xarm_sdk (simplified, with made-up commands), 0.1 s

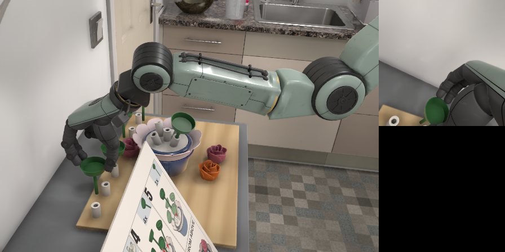R 750 285 106, 2 0 -100, 100 0 2, 50, tips 19 20 148, 30 89 149, 8 89 149, -13 48 77. Camera 359 838 603, 27 -81 -52, -94 -34 5
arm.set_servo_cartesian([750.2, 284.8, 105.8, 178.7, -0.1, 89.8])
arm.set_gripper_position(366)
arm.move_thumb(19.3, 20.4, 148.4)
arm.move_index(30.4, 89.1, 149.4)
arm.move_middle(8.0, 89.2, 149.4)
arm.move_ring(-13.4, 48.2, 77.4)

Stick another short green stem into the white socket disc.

arm.set_servo_cartesian([749.6, 284.5, 104.1, 178.8, -0.1, 89.8])
arm.set_gripper_position(253)
arm.move_thumb(20.2, 26.9, 147.8)
arm.move_index(30.0, 86.6, 149.0)
arm.move_middle(8.0, 86.7, 148.8)
arm.move_ring(-13.4, 48.2, 74.7)
